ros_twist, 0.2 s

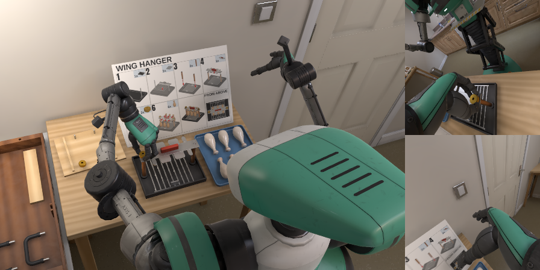R 595 -271 340, 66 40 -64, 51 -86 0, 96, tips 15 -12 123, 21 106 124, 4 106 125, -13 107 122, -28 104 102. L 519 157 133, 1 0 -100, 82 58 1, 17, tips 15 -30 124, 24 -61 124, 6 -63 124, -10 -43 56, -22 -42 51. Base. Camera -262 341 1166, 59 -29 -76, -36 -93 8

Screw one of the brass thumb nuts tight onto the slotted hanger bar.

right_twist: {linear: {x: 0.000, y: 0.000, z: 0.000}, angular: {x: 0.00, y: 0.00, z: 0.00}}
right_gripper: {position: 0.096}
right_thumb: {thumb_x: 0.000, thumb_y: 0.000, thumb_z: 0.000}
right_index: {index_x: 0.000, index_y: 0.000, index_z: 0.000}
right_middle: {middle_x: 0.000, middle_y: 0.000, middle_z: 0.000}
right_ring: {ring_x: 0.000, ring_y: 0.000, ring_z: 0.000}
right_little: {little_x: 0.000, little_y: 0.000, little_z: 0.000}
left_twist: {linear: {x: 0.002, y: 0.000, z: 0.000}, angular: {x: 0.00, y: 0.01, z: 0.03}}
left_gripper: {position: 0.002}
left_thumb: {thumb_x: 0.005, thumb_y: 0.025, thumb_z: 0.010}
left_index: {index_x: 0.000, index_y: -0.006, index_z: 0.001}
left_middle: {middle_x: 0.003, middle_y: -0.008, middle_z: 0.008}
left_ring: {ring_x: 0.000, ring_y: 0.000, ring_z: 0.000}
left_little: {little_x: 0.000, little_y: 0.000, little_z: 0.000}
cmd_vel: {linear: {x: 0.000, y: 0.000}, angular: {z: 0.00}}
